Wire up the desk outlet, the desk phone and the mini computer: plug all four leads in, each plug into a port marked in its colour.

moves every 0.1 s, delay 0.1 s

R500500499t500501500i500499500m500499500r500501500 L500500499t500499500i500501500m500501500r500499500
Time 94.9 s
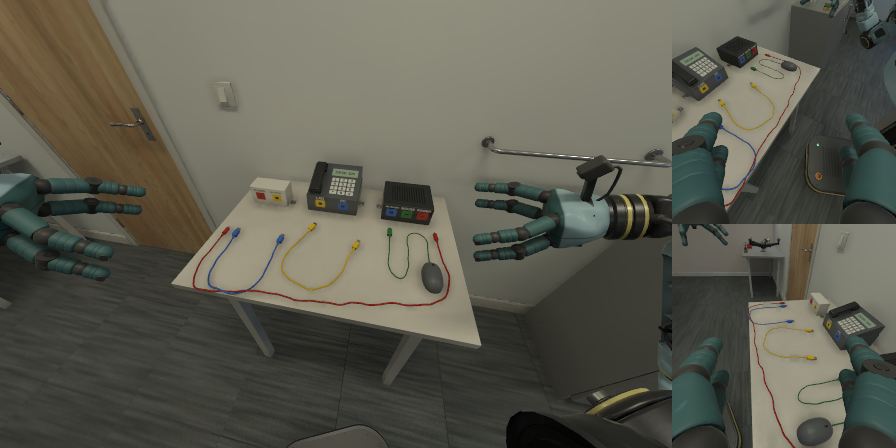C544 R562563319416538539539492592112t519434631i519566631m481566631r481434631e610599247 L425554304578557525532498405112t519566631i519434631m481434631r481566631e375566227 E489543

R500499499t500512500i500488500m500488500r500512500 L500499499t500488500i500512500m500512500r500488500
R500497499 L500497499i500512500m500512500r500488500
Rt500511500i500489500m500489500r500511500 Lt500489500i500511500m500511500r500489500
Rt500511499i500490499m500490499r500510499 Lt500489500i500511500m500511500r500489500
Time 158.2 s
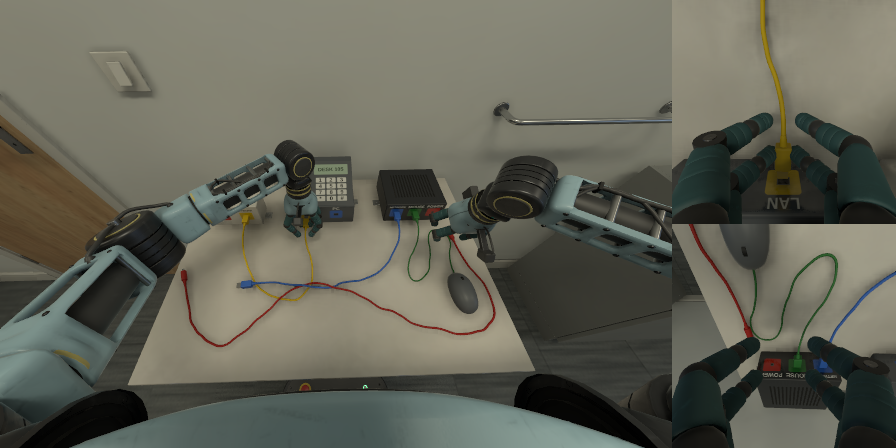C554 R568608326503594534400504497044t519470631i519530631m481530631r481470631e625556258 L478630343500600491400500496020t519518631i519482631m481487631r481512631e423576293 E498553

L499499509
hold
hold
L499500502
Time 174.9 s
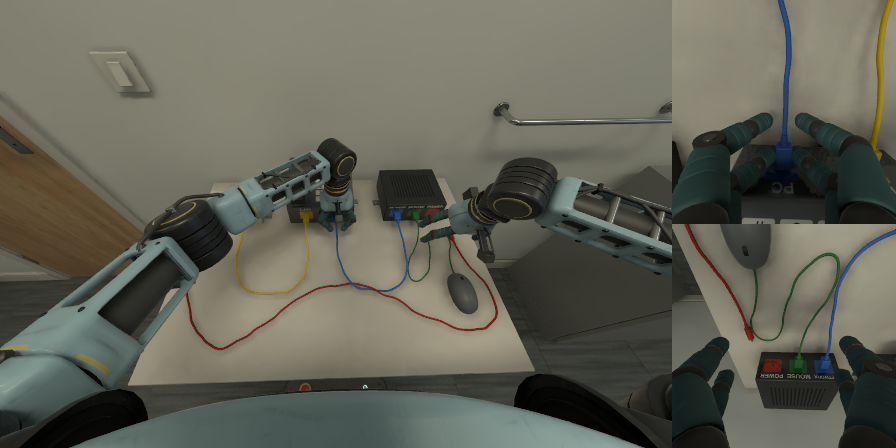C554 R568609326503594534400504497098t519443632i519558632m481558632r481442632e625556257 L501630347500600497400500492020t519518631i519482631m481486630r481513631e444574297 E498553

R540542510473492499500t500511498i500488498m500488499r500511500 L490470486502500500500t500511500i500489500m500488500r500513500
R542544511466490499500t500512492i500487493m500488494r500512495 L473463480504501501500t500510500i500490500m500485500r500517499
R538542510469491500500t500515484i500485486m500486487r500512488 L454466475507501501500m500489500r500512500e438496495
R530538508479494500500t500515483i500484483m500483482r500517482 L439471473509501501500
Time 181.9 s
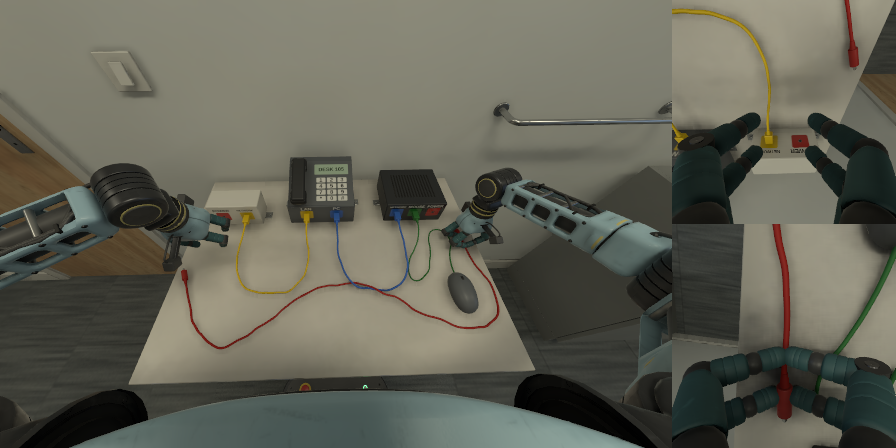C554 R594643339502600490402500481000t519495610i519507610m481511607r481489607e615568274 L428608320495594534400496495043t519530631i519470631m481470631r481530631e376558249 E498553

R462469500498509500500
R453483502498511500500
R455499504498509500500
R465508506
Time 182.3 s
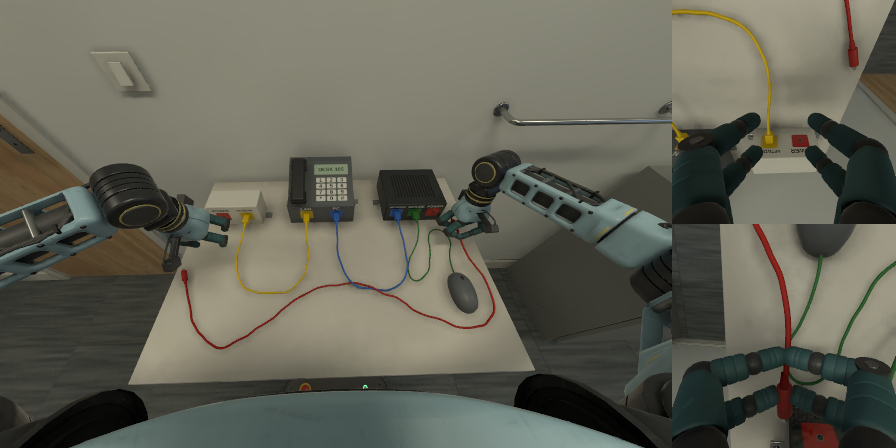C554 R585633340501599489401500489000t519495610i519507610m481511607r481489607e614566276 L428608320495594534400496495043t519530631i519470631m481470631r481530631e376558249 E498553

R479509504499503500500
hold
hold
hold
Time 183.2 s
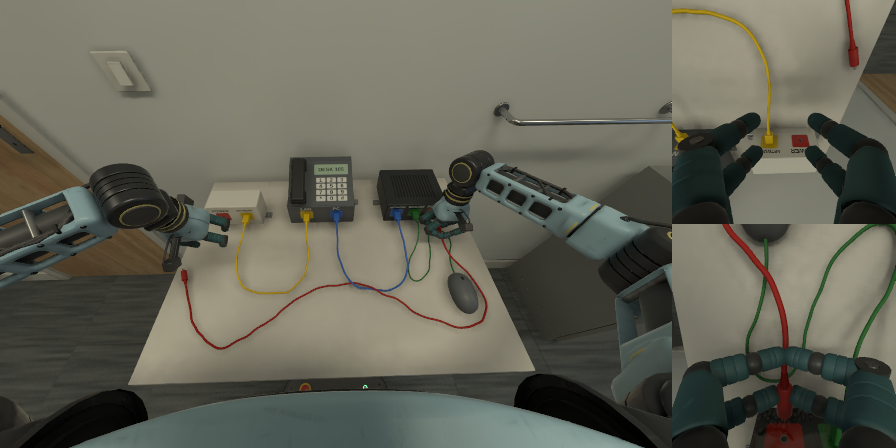C554 R575635342501599488400500495000t519495610i519507610m481511607r481489607e610569281 L428608320495594534400496495043t519530631i519470631m481470631r481530631e376558248 E498553

R500500514
R500500511
R500499509500500500500
R500499508
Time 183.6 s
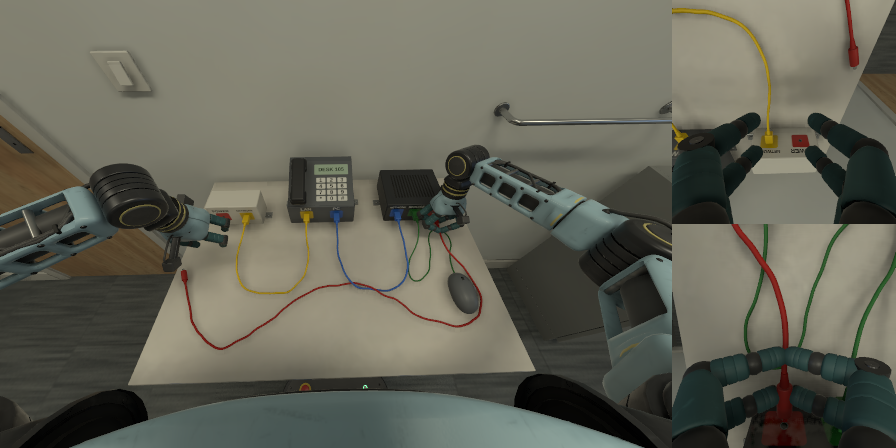C554 R575635346501599486400500495000t519495610i519507610m481511607r481489607e606569285 L428608320495594534400496495043t519530631i519470631m481470631r481530631e376558248 E498553

R499499507
R500500505
hold
hold
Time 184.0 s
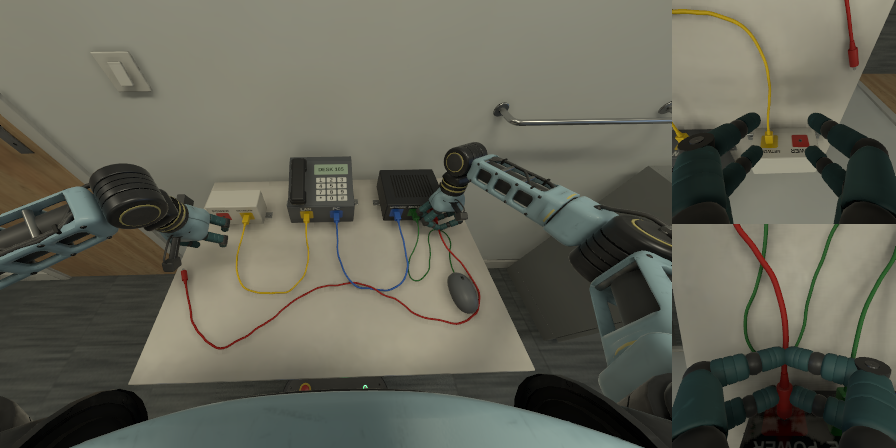C554 R575635349501599485400500495000t519495610i519507610m481511607r481489607e603569287 L428608320495594534400496495043t519530631i519470631m481470631r481530631e376558249 E498553

hold
R500499504
R500499506
R500499508
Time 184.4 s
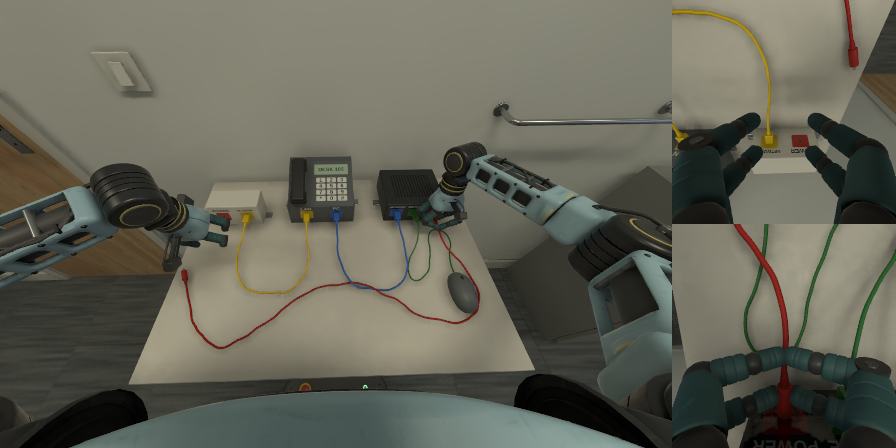C554 R575635350501599485400500495000t519495610i519507610m481511607r481489607e603570287 L428608321495594534400496495043t519530631i519470631m481470631r481530631e376558249 E498553

R500499509
hold
R500499506
hold
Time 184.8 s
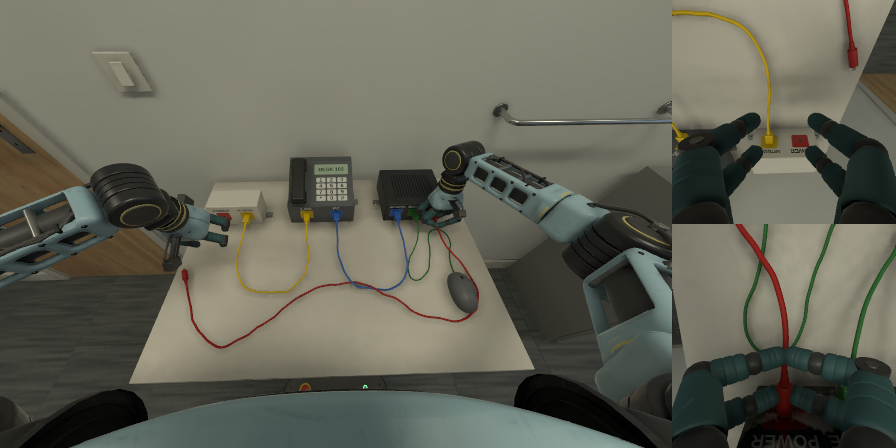C554 R575636351501599485400500495000t519495610i519507610m481512607r481489607e602570289 L428608321495594534400496495043t519530631i519470631m481470631r481530631e376558250 E498553

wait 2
R500499502
R500499498
R500499497
R500499496
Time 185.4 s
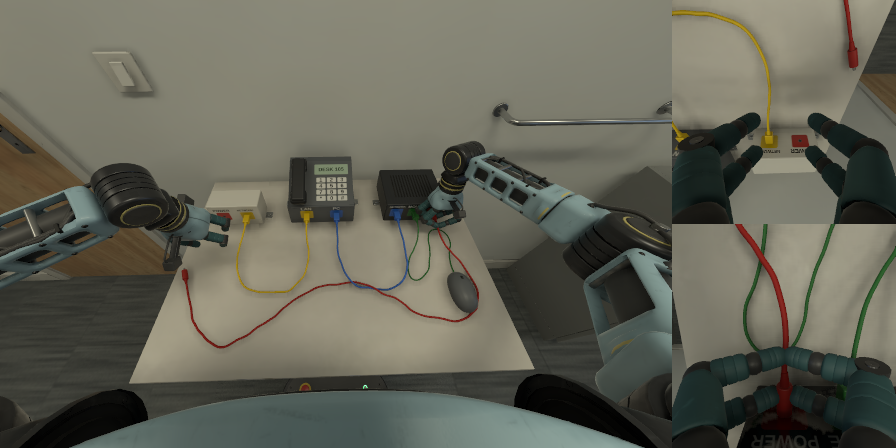C554 R575636351501599486400500495000t519495610i519507610m481511607r481489607e602570289 L428608321495594534400496495043t519530631i519470631m481470631r481530631e376558249 E498553

hold
hold
hold
hold
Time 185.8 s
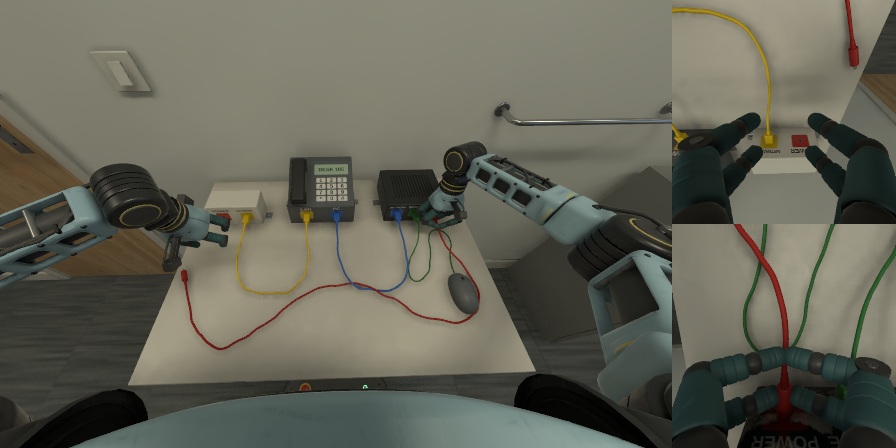C554 R575635349501599486400500495000t519495610i519507610m481511607r481489607e603570287 L428608320495594534400496495043t519530631i519470631m481470631r481530631e376558248 E498553

Lt500506501i500494501m500494501r500505501
Lt500517503i500483503m500483503r500517503
Lt500528502i500471502m500471502r500529502
Lt500529499i500470499m500470499r500530499
Lt500520497i500478497m500478497r500522497
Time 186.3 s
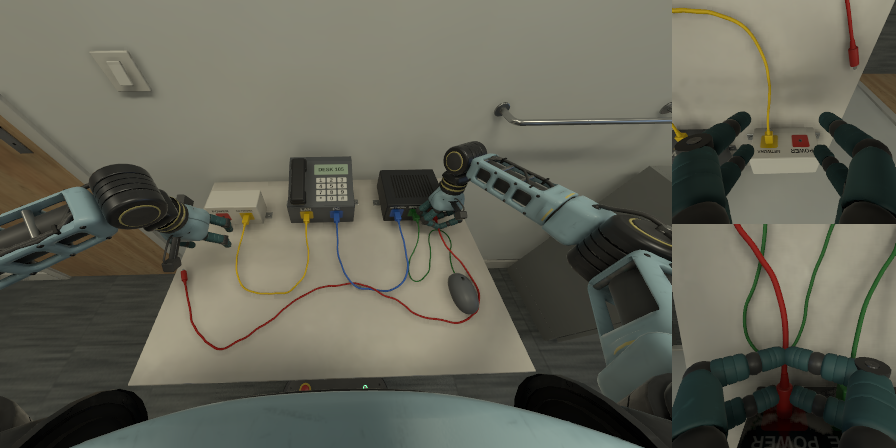C554 R575635349501599485400500495000t519495610i519507610m481511607r481489607e603569287 L428608320495594534400496495074t519546634i519456634m481456634r481544634e376558248 E498553

hold
hold
hold
Lm500499500
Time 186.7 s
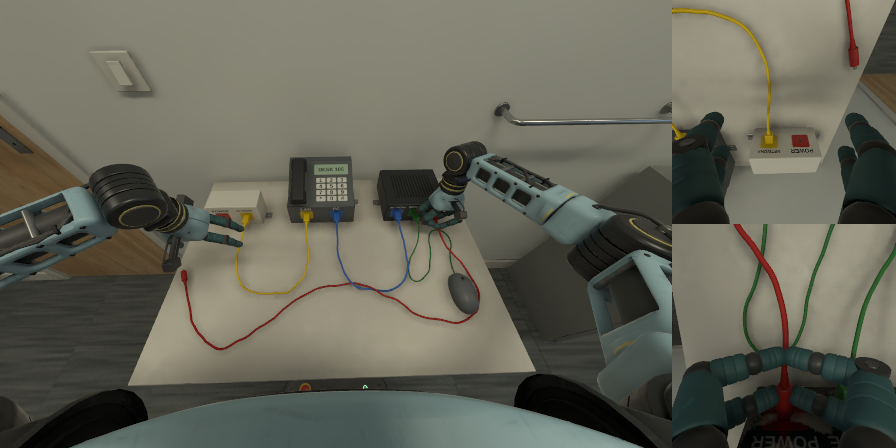C554 R575635349501599485400500495000t519495610i519507610m481511607r481489607e603569287 L428608320495594534400496495112t519566631i519434631m481434631r481566631e376558248 E498553

Rt500517482i500476472m500479480r500521480 L498501497t500493500i500507500m500507500r500493500
R500499498t500508490i500485484m500486489r500513489 L491508493500499500500t500488500i500512500m500512500r500488500
R500497498t500491499i500504497m500503500r500497500 L482516487498497499500t500488500i500511500m500512500r500489500
R500487494501500500500t500480502i500519502m500515505r500485505 L473525480492489495500t500489500i500511500m500511500r500490500
R500476490503500500500t500477503i500523503m500517505r500483505e513489492 L468530475486480492500t500489500i500511500m500511500r500490500
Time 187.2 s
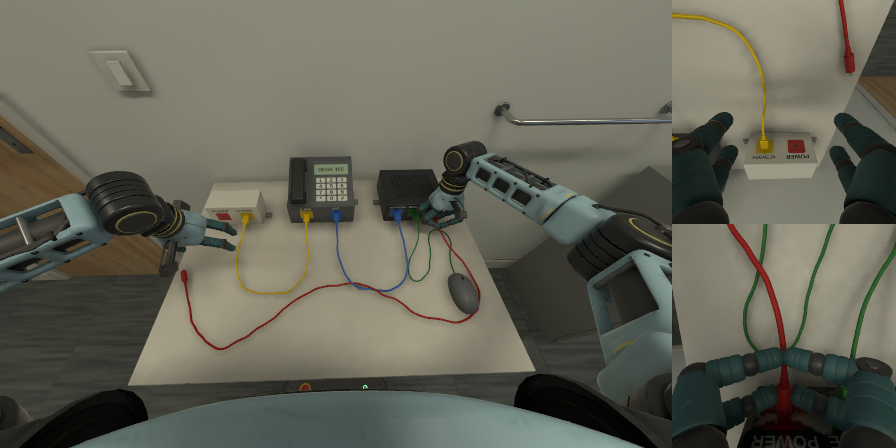C554 R575635349501599485400500495000t519491608i519507608m481513607r481487608e603569287 L425611318495594533400496494092t519554631i519445632m481446631r481555632e375557245 E498553

R499469486510500500500t500485502i500518503m500515504r500485504e524485482 L467532474481473490500t500489494i500511497m500511495r500490498
R498468483516500499500i500508501m500507501r500493501 L468531475479470490500t500489489i500510492m500511491r500490494
R497473480520500499500m500501500r500498500 L468531476477471491500t500484482i500513485m500516484r500488487
R495477478522500499500 L469531477477474493500t500486485i500515483m500515484r500484483
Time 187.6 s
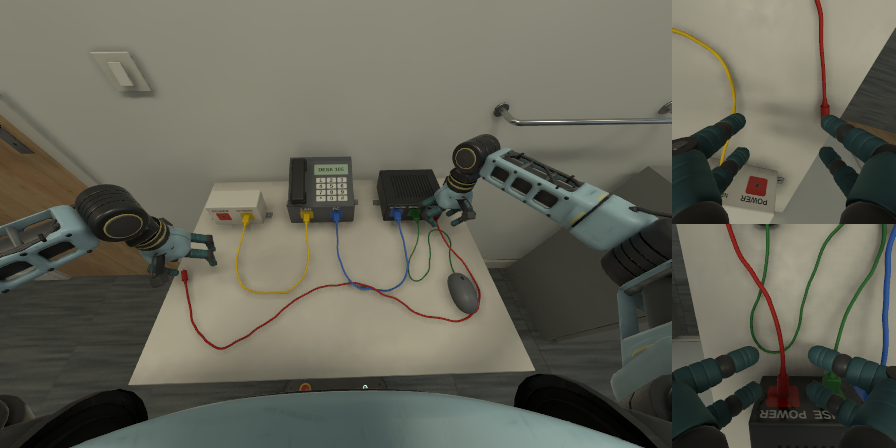C554 R575626346502600497400501495038t519473611i519527612m481528612r481472612e610566282 L414621310499599512406503466064t519539624i519458627m481459626r481543628e374554240 E498553

R493481476522500499500 L472531479482481495500t500490489i500513486m500512487r500486485
R491483475523501499500 L478529483489489497500t500497496i500510490m500508491r500490489
R489484472523500500500 L486520489495495499500t500497498i500504496m500503497r500493493
R488483469521500500500 Lt500498499i500502498m500502498r500498498
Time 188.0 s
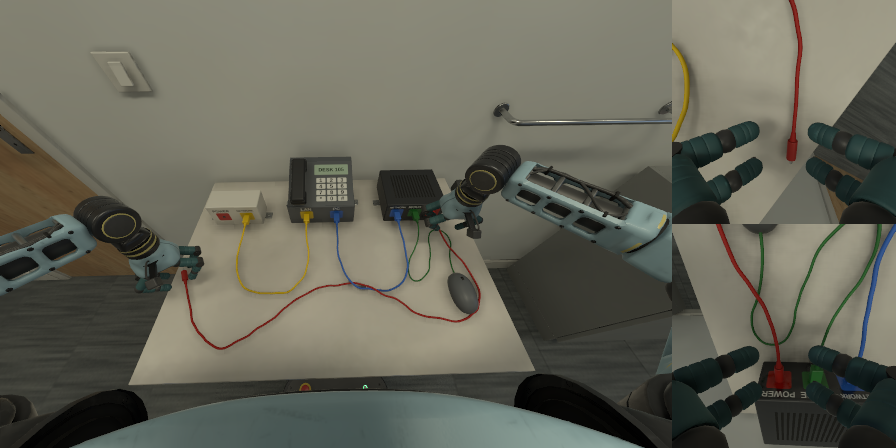C554 R573620339503597522400504496038t519473611i519527612m481527612r481472612e619562270 L406631303505600493415501447037t519526611i519474611m481474611r481527612e374555239 E498553

R487482467515500500500 Lt500499500m500500499
R488483469509500500500 Lt500494497i500510495m500510495r500491496
R492488479 L500500500t500500499i500501500m500501500r500499500
R496494489 Lt500492495i500513493m500513493r500487492
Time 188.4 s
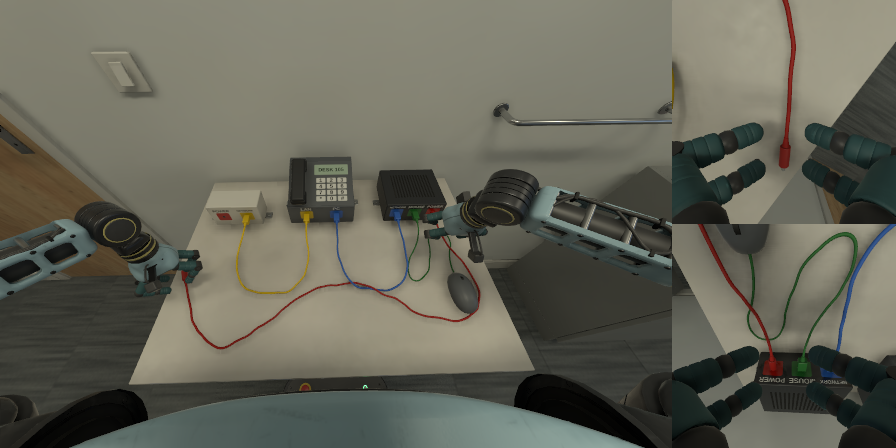C554 R569614330503592539400505497038t519473611i519527612m481527612r481472612e625559260 L405633303505600492416500446028t519522609i519478609m481478608r481522609e374555239 E498553

Lt500502501i500497501m500497501r500503500
hold
hold
hold
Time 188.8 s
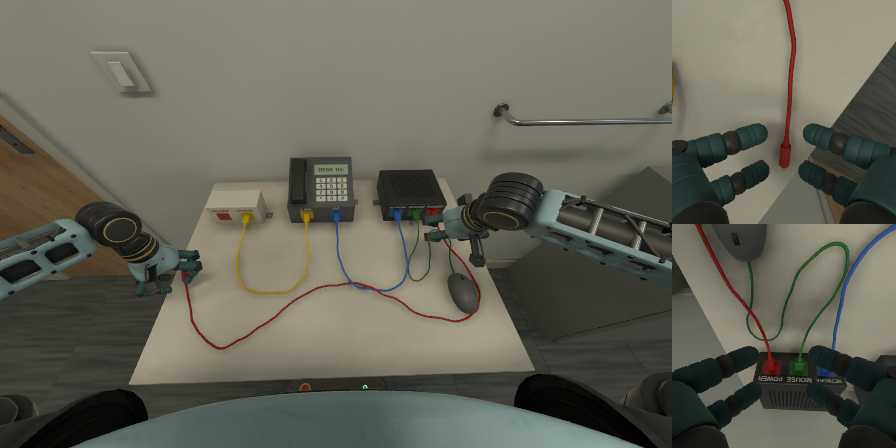C554 R568614328503592539400505497038t519473611i519527612m481527612r481472612e625558258 L405633303505600493416500446028t519523609i519478608m481479608r481522608e374555239 E498553

hold
hold
L501499499
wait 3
L497508502500502500500
L494516505499504499500
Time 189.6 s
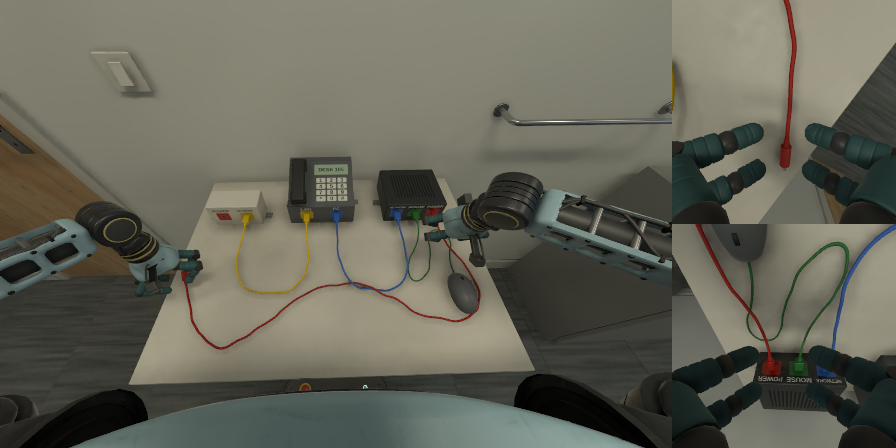C554 R568613328503592539400505497038t519473611i519527612m481527612r481472612e625558258 L405633303505600493416500446031t519524609i519476609m481476609r481524609e374555239 E498553

L493526505499506499500
L495531504499506499500
L497527501
L499519500
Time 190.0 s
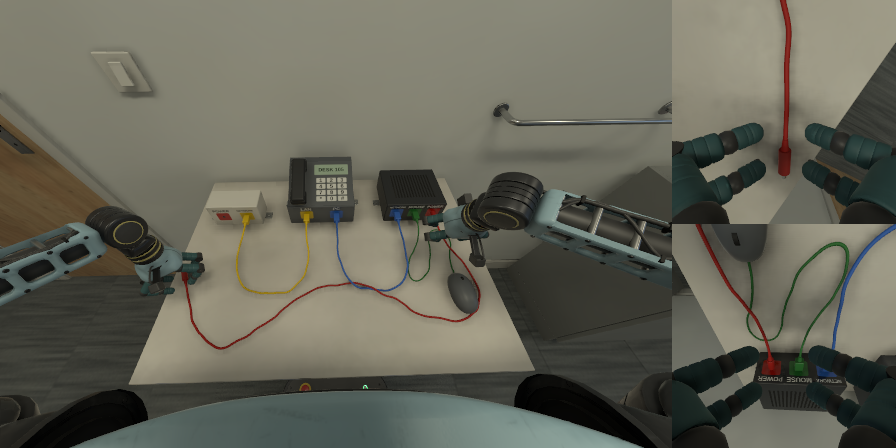C554 R568613328503592539400505497038t519473611i519527612m481527612r481472612e625558258 L403640304505599491413500451031t519524609i519476609m481476609r481524609e375559242 E498553

hold
hold
hold
Lm500499501
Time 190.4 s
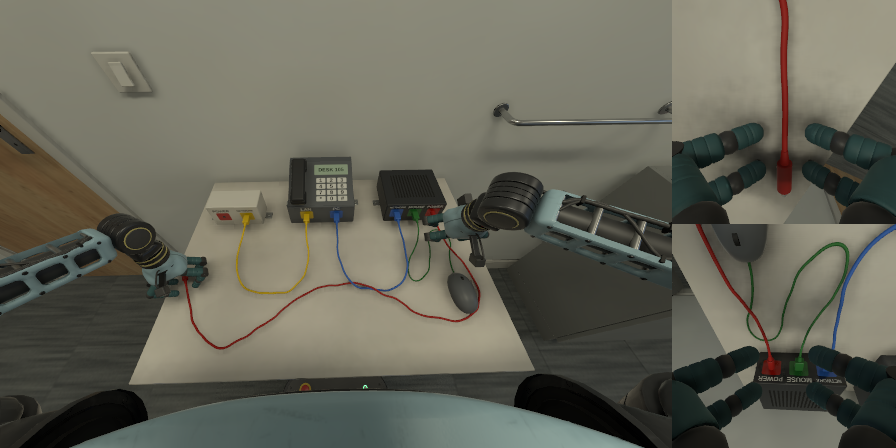C554 R568613328503592539400505497038t519473611i519527612m481527612r481472612e625558258 L403644305505599491412500452031t519524609i519476609m481477608r481524608e375560243 E498553

Lr500500501
hold
Lt500495500i500505500m500504501r500495501
L500502499
Lt500495500i500505500m500504501
Lt500495500i500505500m500504501r500496501
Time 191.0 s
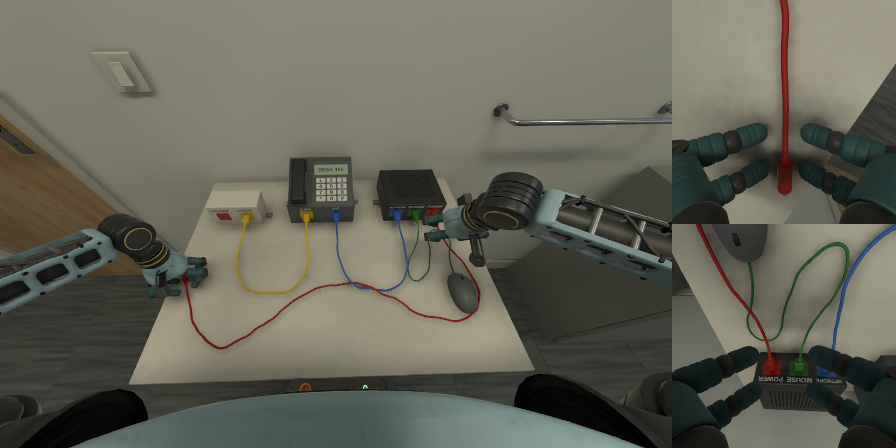C554 R568614329503592539400505497038t519473611i519527612m481527612r481472612e625558258 L403644305505600491412500452023t519520609i519480609m481480608r481520608e375560243 E498553

Lt500495500i500505500m500504501r500496501
Lt500495500i500505500m500504501r500496501
Lt500495500i500505500m500504501r500496501
Lt500495500i500505500m500504501r500496501
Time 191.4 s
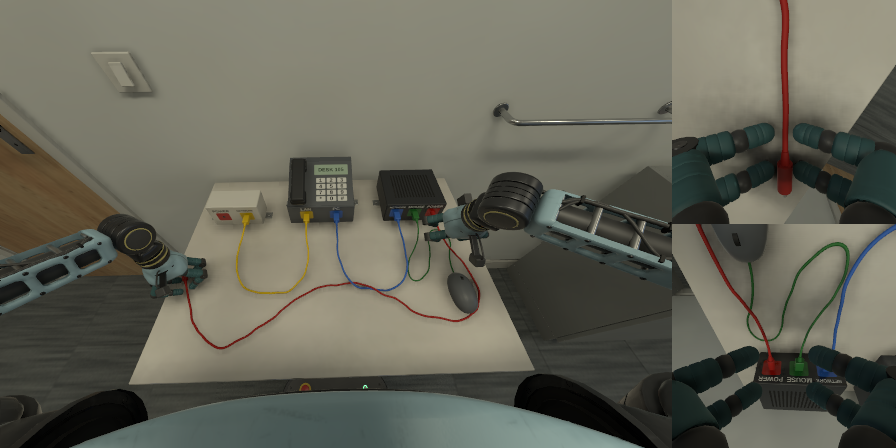C554 R568614329503592539400505497038t519473611i519527612m481527612r481472612e625558258 L403645305505600491412500452012t519514609i519486609m481485608r481515608e375560243 E498553

Lt500495500i500505500m500504501r500496501
Lt500495500i500505500m500499501r500501501
Lt500495500i500505500
Lt500496500i500505500
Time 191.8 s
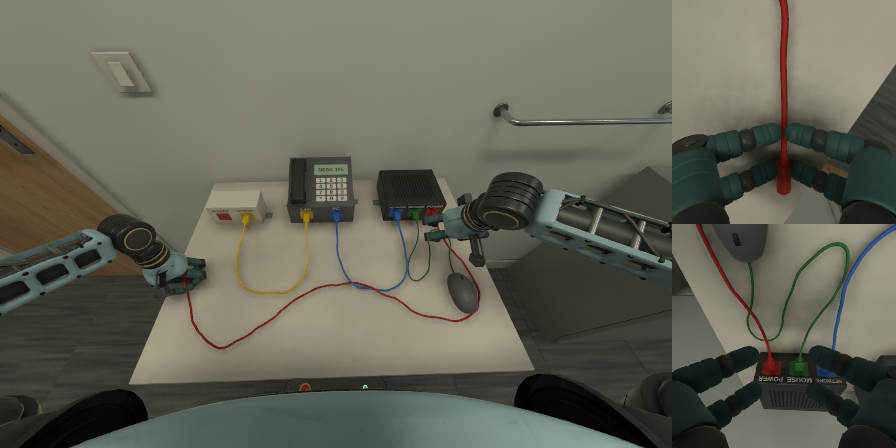C554 R568614329503592539400505497038t519473611i519527612m481527612r481472612e625558259 L402645305505600492412500452000t519508609i519491609m481487608r481513608e375560243 E498553

Lt500495500i500505500
Lt500494499i500506499
Lt500498498i500504498
Lt500497497i500505496m500502500r500498500
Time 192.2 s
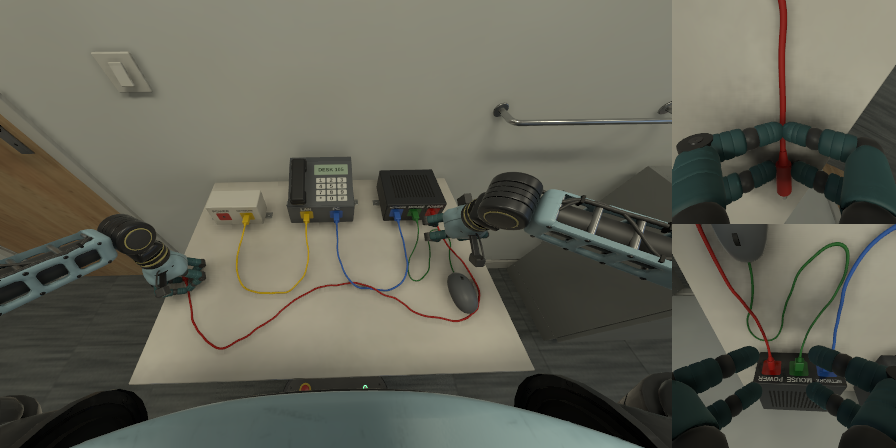C554 R568614329503592539400505497038t519473611i519527612m481527612r481472612e625558258 L402645305505600491412500452000t519505612i519492612m481486608r481514608e375560243 E498553

Lt500495495i500508494m500505498r500495498
Lt500493495i500509493m500507497r500493497
hold
hold
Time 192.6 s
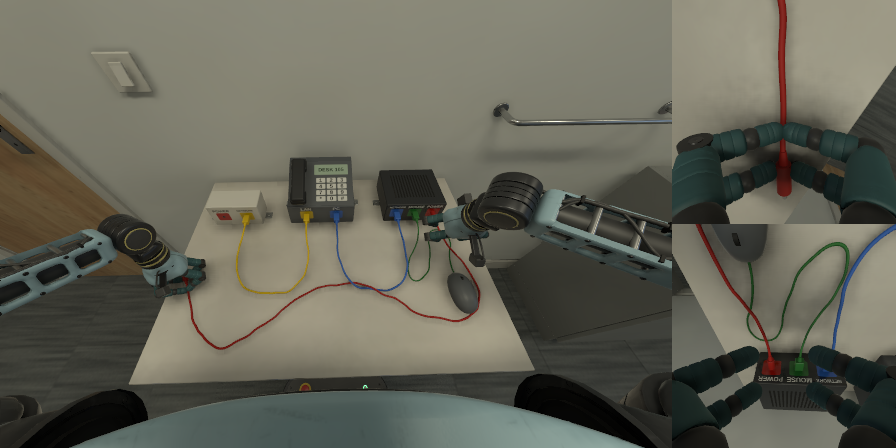C554 R568614329503592539400505497038t519473611i519527612m481527612r481472612e625558258 L403645305505600491412500452000t519506611i519493611m481487608r481512608e375560243 E498553

L500502499t500490491i500515487m500512492r500489492
L500504499t500485485i500522477m500519484r500481484
L500505499t500482481i500525471m500522478r500478478
Lt500482481
hold
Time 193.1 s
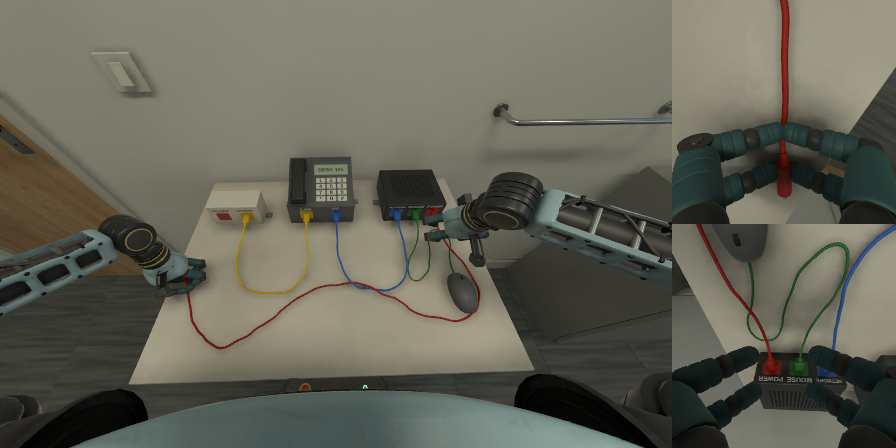C554 R568614329503592539400505497038t519473611i519527612m481527612r481472612e625558259 L402645305505600492412500452000t519505610i519493610m481489606r481511606e375561244 E498553

hold
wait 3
L501489501
L503473503501502501500
L508458513507508504500
